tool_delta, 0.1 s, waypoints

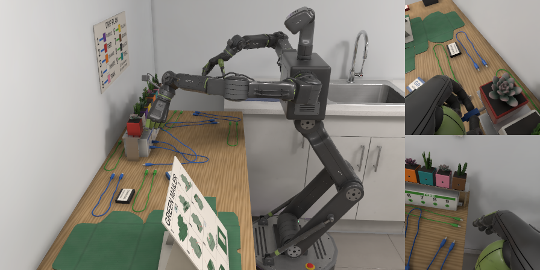R 58 565 2011, -14 91 -40, -95 0 32, 96, tips 15 -12 123, 21 106 124, 4 106 125, -13 107 122, -28 104 102. L -231 631 1464, -38 89 24, 14 -20 97, 2, tips 19 -34 106, 18 -57 108, 6 -45 63, -11 -43 56, -22 -42 51. Base. Camera 764, 0 41 91, 100 1 0

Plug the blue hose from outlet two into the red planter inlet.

R499501500500500499500t500500500i500500500 L502498504500500500498t501495498i501505497m500500500r500500500l501501501 B500500500
